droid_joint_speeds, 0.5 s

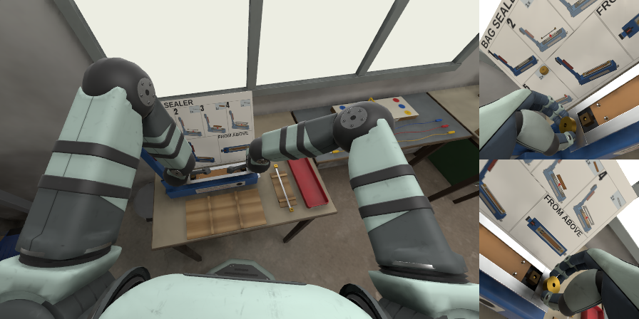R joints 101 0 46 92 43 27 -3, 522 -7 105, -1 1 -100, 100 7 -1, 19, tips 13 23 104, 19 55 105, 5 55 105, -8 34 53. L joints 116 -2 9 118 32 30 45, 456 238 106, -1 -1 -100, -85 -53 1, 17, tips 11 -24 104, 20 -55 105, 5 -53 104, -8 -34 52. Torso joints 836. Base. Head 4 57. Camera 124 7 756, 54 4 -84, 7 -100 0

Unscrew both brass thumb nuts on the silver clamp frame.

[0.06, 0.25, -0.55, -0.28, -1.56, -1.16, -2.15, 0.97, 0.001, 0.016, -0.005, -0.001, -0.008, -0.003, -0.002, -0.008, -0.004, 0.000, 0.000, -0.007, -0.26, -0.07, 0.36, -0.83, 0.78, -1.58, 1.37, 0.97, 0.000, 0.000, 0.000, 0.000, 0.000, 0.000, 0.000, 0.000, 0.000, 0.000, 0.000, -0.004, 0.000, 0.000, 0.000, 0.000, 0.00, 0.00]
